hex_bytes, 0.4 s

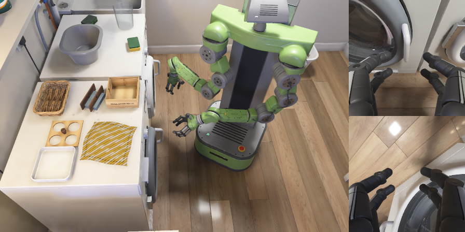R -3 1493 1394, -2 100 2, -62 0 -79, 50, tips 18 -33 146, 18 33 147, -18 33 147, -18 -33 146. L 15 1396 976, -85 52 -1, -1 1 100, 57, tips 18 37 146, 18 -37 146, -18 -36 146, -18 37 147. Base. Camera 1914, 0 79 61, 100 0 0

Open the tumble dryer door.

8008008008008008009958008008008008008008008008008008008007BB80B81D8327F17E68AF800800800800800800800800800800800800800800800
